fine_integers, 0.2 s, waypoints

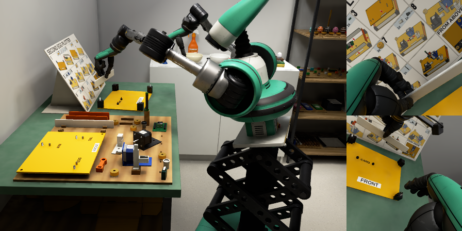R 425 -74 1062, 0 0 -100, 100 0 0, 96, tips 15 -12 123, 21 106 124, 4 106 125, -13 107 122, -28 104 102. L 704 54 972, 2 6 -100, -97 -22 -3, 0, tips 15 -40 124, 24 -53 126, 7 -53 125, -10 -43 56, -22 -41 51. Base. Camera -142 1264 1378, 35 -85 -38, -92 -40 3
42451,-7405,106206,-22199,-22184,-6,9600,1494,-1203,12306,2112,10564,12424,395,10633,12532,-1255,10668,12163,-2816,10435,10223,70440,5436,97160,-24079,19188,386,0,1496,-3958,12438,2356,-5260,12568,664,-5312,12529,-1001,-4312,5553,-2182,-4145,5117,0,0,0

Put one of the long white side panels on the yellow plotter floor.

42441,-7352,106228,-22193,-22184,-14,9600,1492,-1200,12307,2113,10562,12425,393,10631,12533,-1256,10666,12164,-2816,10434,10224,70852,4229,94106,-24800,18084,397,0,1759,-6107,11512,2057,-4028,12026,530,-4362,12047,-1015,-4343,5525,-2144,-4142,5123,15,-14,-6
